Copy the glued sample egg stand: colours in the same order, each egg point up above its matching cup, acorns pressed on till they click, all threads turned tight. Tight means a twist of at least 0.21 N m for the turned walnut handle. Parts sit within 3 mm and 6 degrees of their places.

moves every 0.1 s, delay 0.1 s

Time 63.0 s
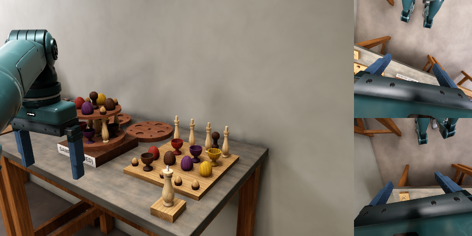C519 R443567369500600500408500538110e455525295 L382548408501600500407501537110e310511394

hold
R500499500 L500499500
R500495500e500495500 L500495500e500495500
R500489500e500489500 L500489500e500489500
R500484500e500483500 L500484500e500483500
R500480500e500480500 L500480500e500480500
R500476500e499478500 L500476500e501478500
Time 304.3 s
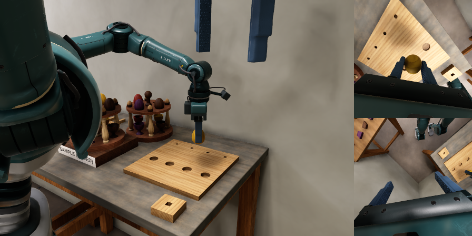C519 R518512348500600500456500590110e477471286 L516589470501600500494500400041e448512500

L483473543
L482475545
L482476546
L482478546
L481479546
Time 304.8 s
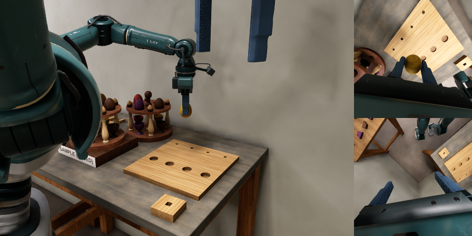C519 R518512348500600500456500590110e477471286 L506575494500600500494500400041e431509508

L481480547e476496507
L481482548e479495505
L481483549
L480485549
L480488549
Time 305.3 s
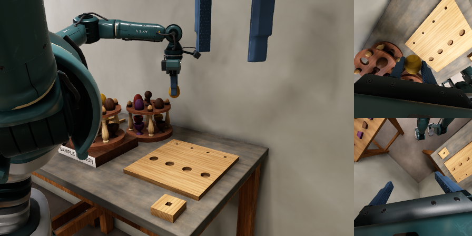C519 R518512348500600500456500590110e477471286 L495565520500600500493500400041e420508511

L480490549
L480492549
L480496549
L480503550
L480511549
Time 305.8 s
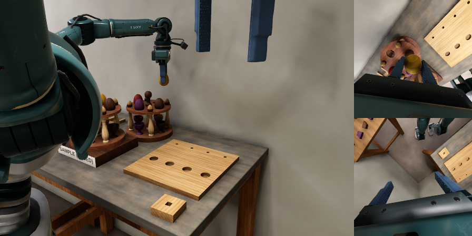C519 R518512348500600500456500590110e477471286 L484561546501600500493500400041e418511512

L483523542
L487533534
L492536522
L496534510
L499528503500500500500
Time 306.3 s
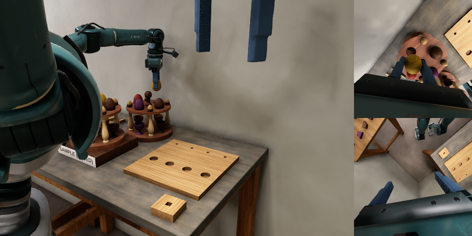C519 R518512348500600500456500590110e477471286 L477575564500600500493500400041e422519512

L500521501
L501511500
hold
hold
L500500500
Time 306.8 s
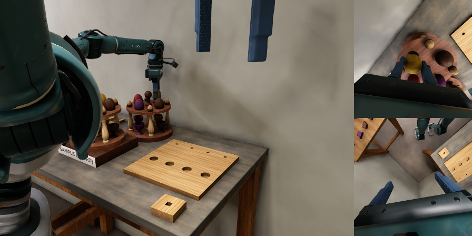C519 R518512348500600500456500590110e477471286 L477583564500600500494500400041e423521513

hold
hold
hold
L501504500
L502508501
L502510501
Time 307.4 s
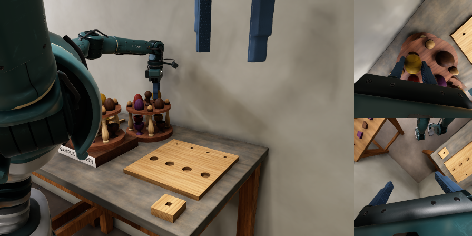C519 R518512348500600500456500590110e477471286 L477585565500600500494500400041e423522512

L501510500
L500509499
L500508500
L500505500
L500503500
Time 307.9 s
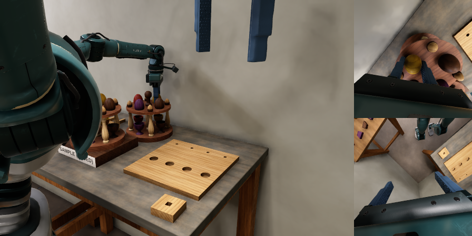C519 R517512348500600500456500590110e477471286 L477588565500600500494500400041e424524512

hold
hold
hold
L500503500500500500511
hold
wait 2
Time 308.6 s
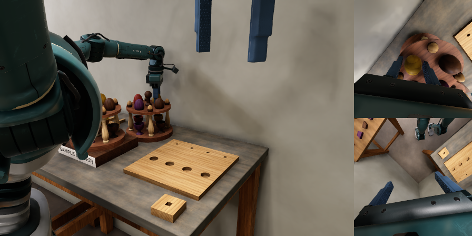C519 R518512348500600500456500590110e477471286 L477589565500600500494500400052e424524512

hold
hold
hold
L500489500e501491500
L500476499
L500462496
